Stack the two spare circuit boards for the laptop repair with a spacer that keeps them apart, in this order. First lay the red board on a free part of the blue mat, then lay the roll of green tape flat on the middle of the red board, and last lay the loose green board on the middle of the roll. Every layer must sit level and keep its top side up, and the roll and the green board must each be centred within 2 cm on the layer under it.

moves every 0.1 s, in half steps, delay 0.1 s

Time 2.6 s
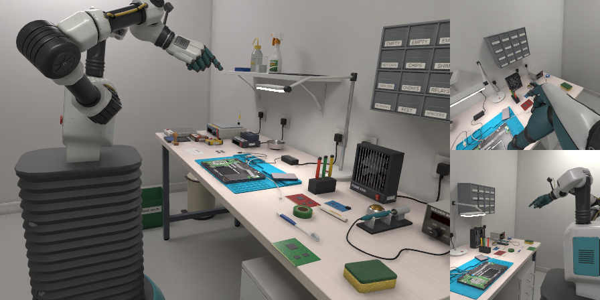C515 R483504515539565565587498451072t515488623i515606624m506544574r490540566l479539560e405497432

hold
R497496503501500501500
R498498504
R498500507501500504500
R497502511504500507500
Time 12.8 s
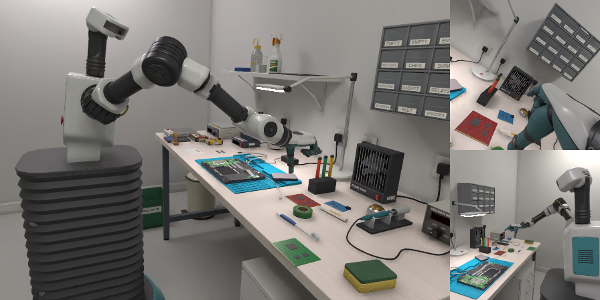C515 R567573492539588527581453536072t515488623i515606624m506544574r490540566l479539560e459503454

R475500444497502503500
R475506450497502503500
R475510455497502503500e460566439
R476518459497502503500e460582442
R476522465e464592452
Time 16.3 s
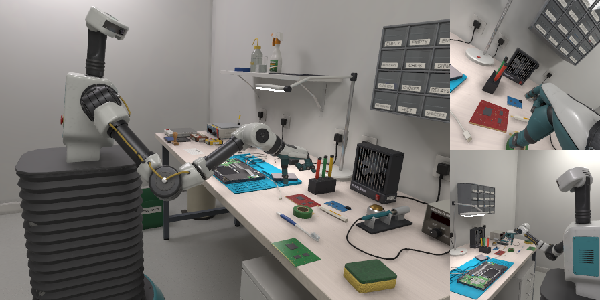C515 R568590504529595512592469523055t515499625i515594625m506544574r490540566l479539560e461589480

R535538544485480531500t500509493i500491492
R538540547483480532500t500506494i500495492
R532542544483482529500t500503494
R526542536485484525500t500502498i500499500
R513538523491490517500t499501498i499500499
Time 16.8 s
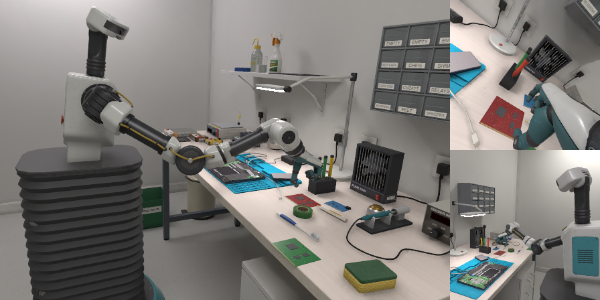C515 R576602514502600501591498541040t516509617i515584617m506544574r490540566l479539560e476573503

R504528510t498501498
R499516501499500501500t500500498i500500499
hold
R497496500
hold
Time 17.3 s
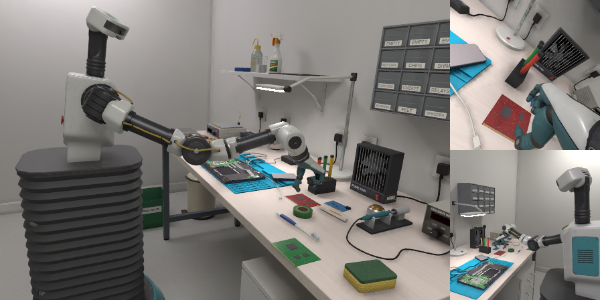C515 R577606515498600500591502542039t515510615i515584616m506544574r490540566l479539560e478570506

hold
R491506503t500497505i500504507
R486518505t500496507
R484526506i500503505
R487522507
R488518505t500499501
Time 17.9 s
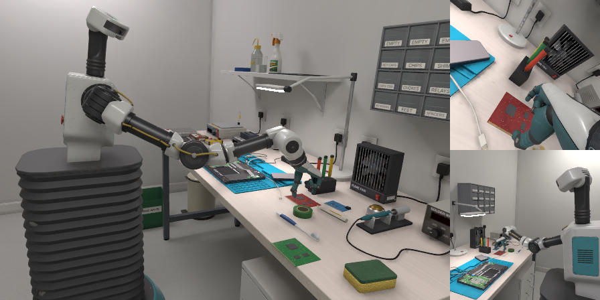C515 R575612516498600500591502542045t515506622i515589623m506544574r490540566l479539560e476575505

R493512504
R496510501
R497508500
R497508500
R496510501
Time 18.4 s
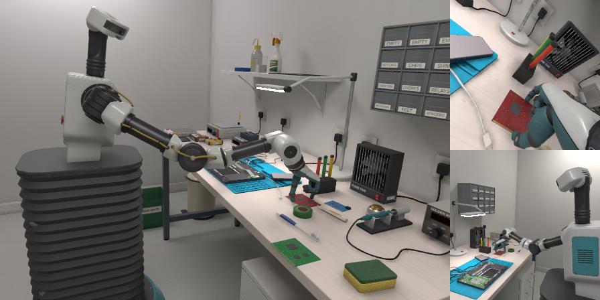C515 R575614517499600500591501542046t515505622i515588623m506544574r490540566l479539560e475576505

R496510501t498500500i500501500
hold
hold
Rt500504496i500496493
Rt500505493
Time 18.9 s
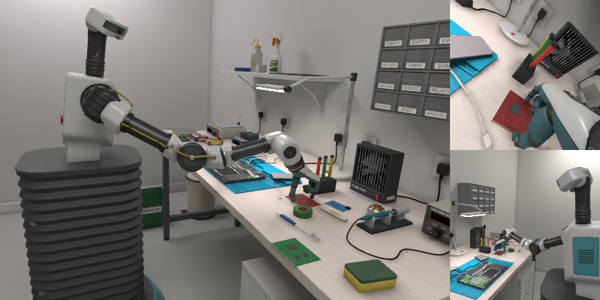C515 R575615517499600500591501542046t514504622i515587621m506544574r490540566l479539560e475576505

Ri500496493
Rt501507499i501495502l500500499
Rt501515502i502483502m500500497r500500498l500500498
Rt502524500i503475499r500500497l501500497
Rt502526497i503474496m500500497r500500497
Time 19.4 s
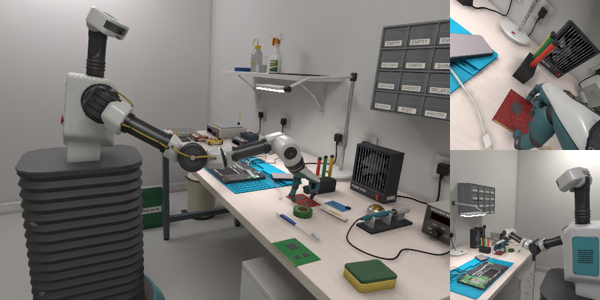C515 R575615517499600500591501542043t515507619i515586619m506544572r490540564l479539558e475576505

R494502500t502528496i502472495m500500497r500500497l501501497
R494496500t502528494i502472493m500500497r500500497
R494490500m500500497r500500497l500500498
R496478501t502528494m500500497r500500497l500500498
R497466500
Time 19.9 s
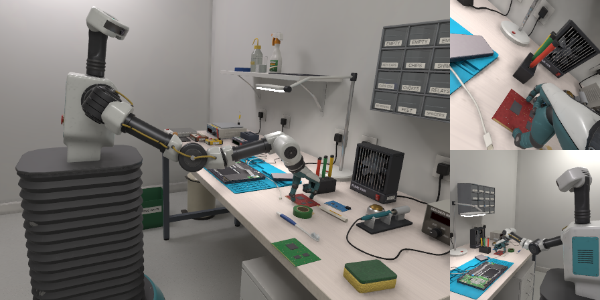C515 R574614517498600500591502542042t517509620i514586619m506544567r490540560l479540554e475576505

R497458500i504471493m500500497r500501497l500501498
R496458501
R496464501t498527493m500501497l500501498
Rr499501499
hold
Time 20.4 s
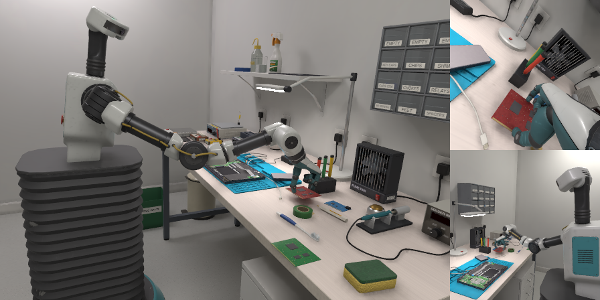C515 R574606517499600500591501542041t517509621i514587619m506545563r490541557l478541551e476574505

hold
Rt498526492i504471493r500502499l500501499
R494492503499498499500
R484482509500490497500
R468472516499478496500
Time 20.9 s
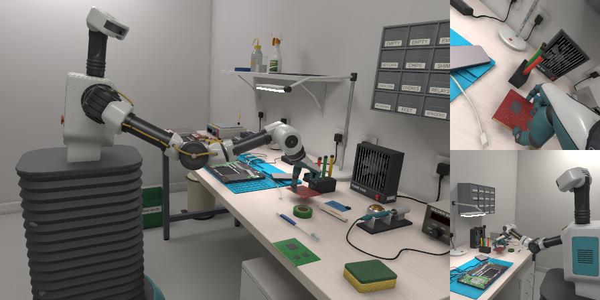C515 R574605517499600500590501545041t516511621i515588619m506545563r490543556l478542550e475575504

R454468521496466493500t498524493
R442470526497456491500
R438480530497450491500
R437490532496446490500
R437496532496446490500
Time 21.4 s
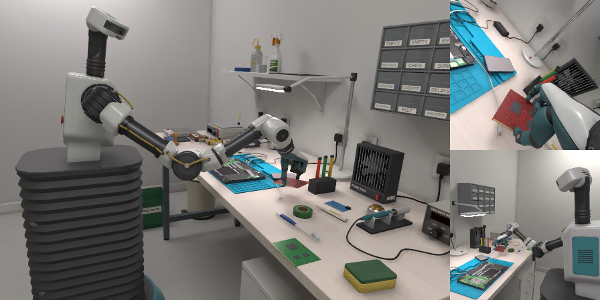C515 R561600524508600498566496575041t515511621i515588619m506545563r490543556l478542550e470584498

R438498530496446490500
R438500530497446491500
R438500530497446491500
R440500529496446490500
R440498529496446490500
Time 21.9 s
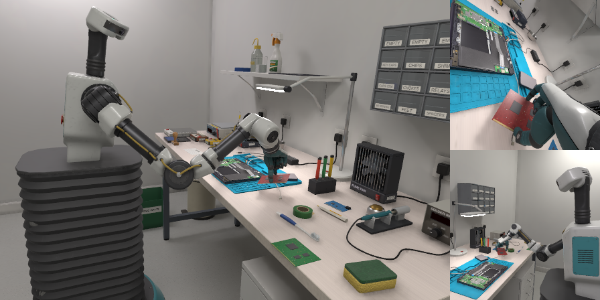C515 R546600531518598500524495597041t515511621i515588619m506545563r490543556l478542550e465589493

R440500529497446491500
R441500530497446491500
R439500532496446490500
R441500530496446490500
R445508526497452491500
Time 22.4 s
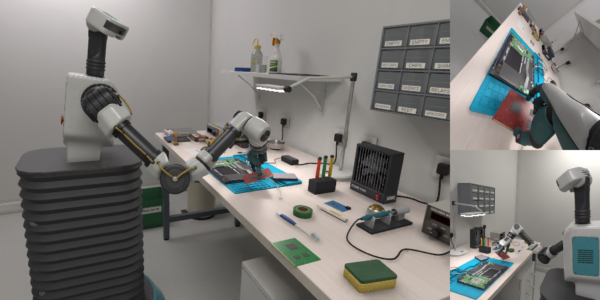C515 R531601539526596507477499597041t515511621i515588619m506545563r490543556l478542550e462593494

R452516522499458493500
R470524514499474496500
R484528506499488499500
R494526503
R499520501
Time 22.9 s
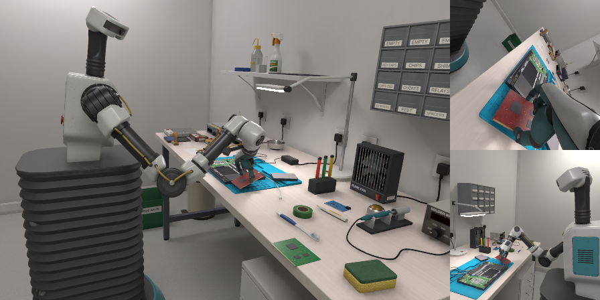C515 R525608543527596512457501590041t515511621i515588619m506545563r490543556l478542550e459597495

R499518501
R497518500
R497518500
R497516500
Rt503512496i501489498
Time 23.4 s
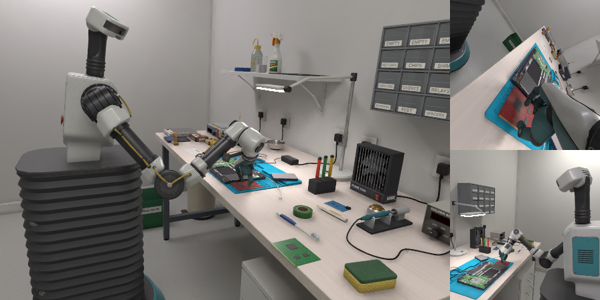C515 R525613542527596511457501590006t514532615i518560613m506545563r490543556l478542550e457598495

R499500501t502485496i498516495m500499508r500498507l501497507
Rt499477499i497524501
Rt498481500m500500507
Rt498490500m500500505r500500502
Rt500495501i500504503r500500502l500500502
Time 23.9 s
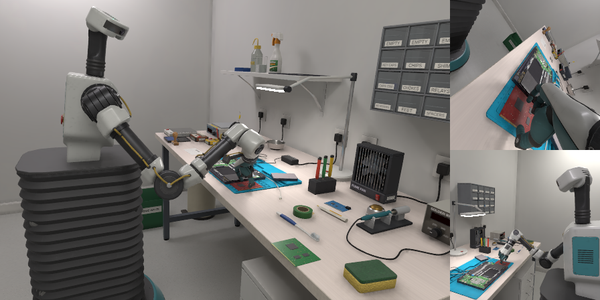C515 R525614543527596512457501590036t514513614i515582614m506544572r490541563l479539557e457598496

R497492500t501494508i500506510r500500502
R497484500t501493509r500500502l500500502
R499470501i500503505
R499458501r500499501
R503442492500502497500
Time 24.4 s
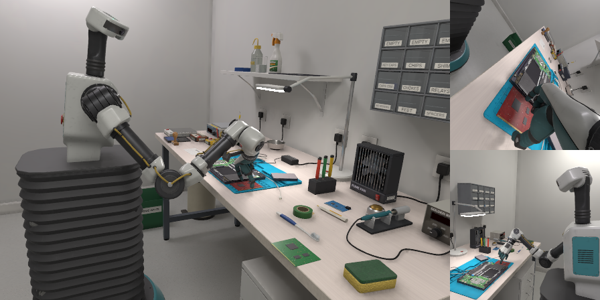C515 R525609543527596512457501590047t515504623i515589624m506544574r490541566l478539560e458597495

R509430478502506493500
R523440454502514485500
R539466431505520476500
R547486415507524472500
R549494411507524469500
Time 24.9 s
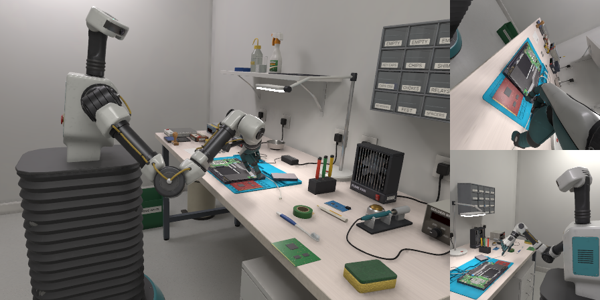C515 R533598529542590510470504595047t515504623i515589624m506544574r490540566l478539560e459591478

R550496413505524470500
R550496416505524470500
R550496413507526469500
R550496413505526468500
R551498414507524469500
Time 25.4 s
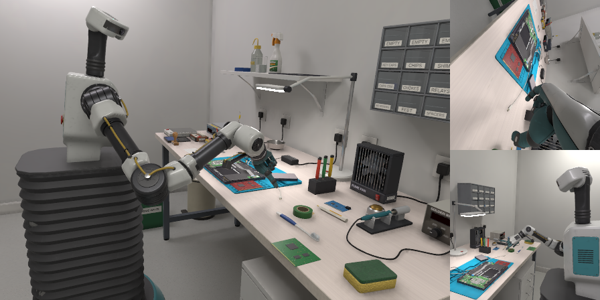C515 R547597506566575502493504600047t515504623i515589624m506544574r490540566l478539560e449581453

R553502418505524470500
R551514434505520476500
R548530452502514482500
R539536472500508489500
R526530490500504494500
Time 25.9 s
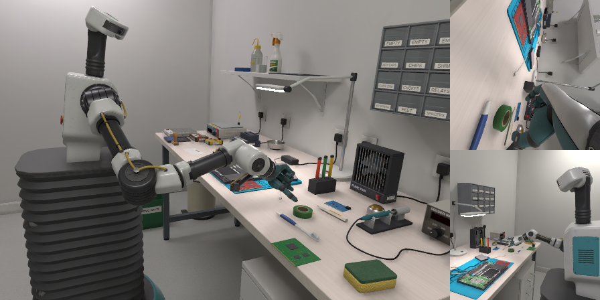C515 R561603490578562494508500600047t515504623i515589624m506544574r490540566l478539560e446580450

R513516499
hold
hold
R500512500
R506530497
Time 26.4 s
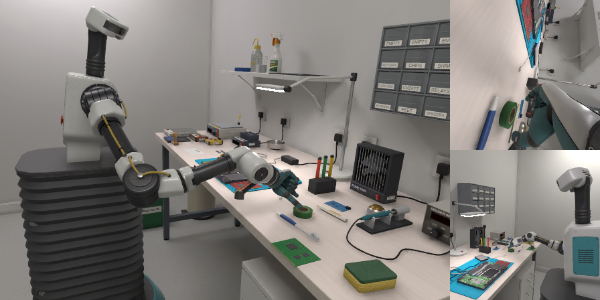C515 R563606489579562493509500600047t515504623i515589624m506544574r490540566l478539560e447583453

R514536498
R516530499
R516522499
R513514499
R508504500
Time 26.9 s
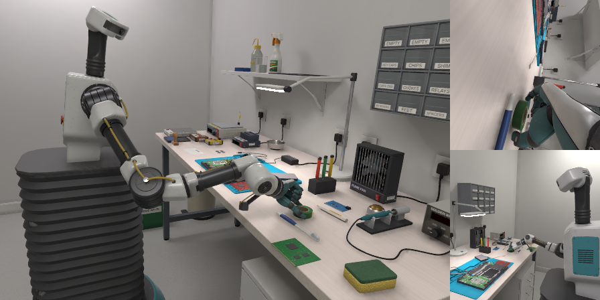C515 R567614489578562493509500600047t515504623i515589624m506544574r490540566l478539560e450587459

hold
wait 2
Rt500504495i500495492
Rt500505493
Rt500504493i500496492
Rt500505491i500496493
